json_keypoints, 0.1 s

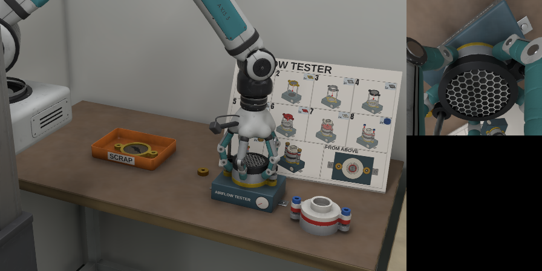R 381 -434 81, 0 0 -100, 100 -4 0, 80, tips 0 -41 146, 43 -14 146, 30 42 146, -30 41 146, -42 -14 146. Camera -783 -767 690, 85 33 -40, 37 -93 2
{"arm": {"points": [380.3, -433.9, 200.5, 330.8, -431.9, 80.4, 430.6, -435.7, 80.7], "thumb": [0.0, -41.2, 145.8], "index": [42.7, -14.1, 146.1], "middle": [30.2, 41.7, 146.4], "ring": [-29.9, 41.4, 146.3], "little": [-42.0, -13.6, 146.2]}}

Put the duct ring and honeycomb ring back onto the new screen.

{"arm": {"points": [380.2, -433.6, 200.3, 328.9, -431.6, 80.2, 432.1, -435.5, 80.4], "thumb": [0.0, -43.5, 145.9], "index": [44.6, -14.4, 146.2], "middle": [31.4, 43.0, 146.2], "ring": [-30.6, 43.0, 146.1], "little": [-43.9, -13.9, 146.3]}}
